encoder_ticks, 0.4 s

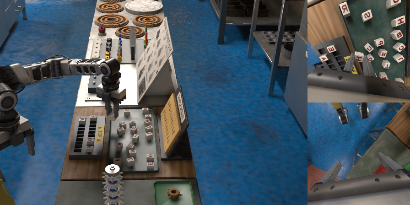R joints 112 14 -87 89 -68 98 -103, 404 -2 230, 0 0 -100, 0 100 0, 110. L joints -44 69 59 106 78 -106 -82, 271 540 75, 1 2 -100, 98 18 1, 25. Torso joints 324. Base. Camera 1329 -547 1020, -53 68 -51, 78 62 2
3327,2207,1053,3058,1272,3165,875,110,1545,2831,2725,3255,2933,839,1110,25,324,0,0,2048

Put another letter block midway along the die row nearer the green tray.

3327,2207,1053,3059,1271,3164,875,110,1556,2771,2708,3472,2955,797,1593,0,325,0,0,2048
